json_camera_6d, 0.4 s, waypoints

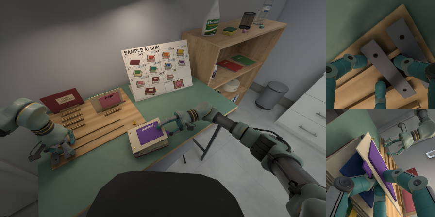R -16 92 588, -93 34 -15, -36 -92 13, 0, tips 0 -7 146, 10 6 147, -6 2 145. L -422 176 570, 0 68 73, -89 33 -31, 45, tips 0 30 147, 27 -16 147, -26 -15 146. Base. Camera 560, 0 -69 -73
{"right": {"position": [-0.016, 0.092, 0.588], "rotation": [0.099, -0.171, -0.980, -0.360, -0.924, 0.125], "gripper": 0.000, "thumb": [0.000, -0.007, 0.146], "index": [0.010, 0.006, 0.147], "middle": [-0.006, 0.002, 0.145]}, "left": {"position": [-0.422, 0.176, 0.570], "rotation": [0.458, 0.648, -0.608, -0.889, 0.335, -0.313], "gripper": 0.045, "thumb": [0.000, 0.030, 0.147], "index": [0.027, -0.016, 0.147], "middle": [-0.026, -0.015, 0.146]}, "base": [0.000, 0.000, 0.000]}

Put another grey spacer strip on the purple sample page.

{"right": {"position": [-0.016, 0.094, 0.589], "rotation": [0.100, -0.172, -0.980, -0.361, -0.924, 0.125], "gripper": 0.019, "thumb": [0.000, 0.012, 0.134], "index": [-0.018, -0.010, 0.126], "middle": [0.018, -0.010, 0.126]}, "left": {"position": [-0.420, 0.176, 0.569], "rotation": [0.458, 0.649, -0.608, -0.889, 0.335, -0.313], "gripper": 0.045, "thumb": [0.000, 0.030, 0.147], "index": [0.026, -0.015, 0.147], "middle": [-0.026, -0.015, 0.147]}, "base": [0.000, 0.000, 0.000]}
